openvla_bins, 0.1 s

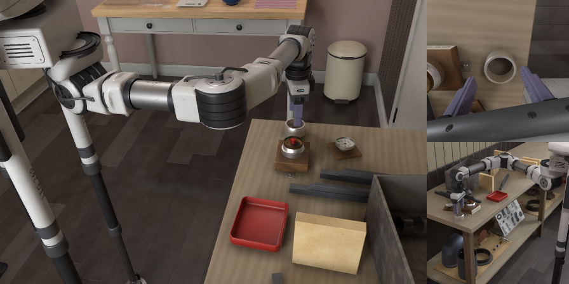R 233 -80 1125, 8 80 60, 1 -60 80, 70. Base. Camera 1489, -7 -80 -59

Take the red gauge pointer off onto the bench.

125 130 112 129 133 131 82 128 128 128
